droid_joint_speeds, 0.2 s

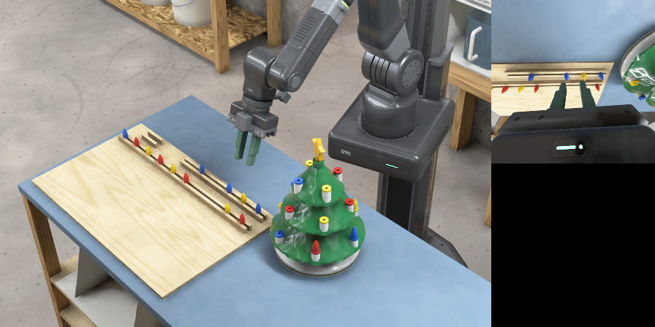R joints 17 25 104 2 31 -5, 483 -194 117, 34 -8 -94, 24 97 0, 26. Torso joints 479. Base. Camera 1756 582 1298, -67 -41 -63, -49 87 -4

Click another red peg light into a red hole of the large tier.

[0.58, 0.37, -0.50, 0.60, 0.21, -1.33, 0.77, 0.000, 0.000, 0.000, 0.00]
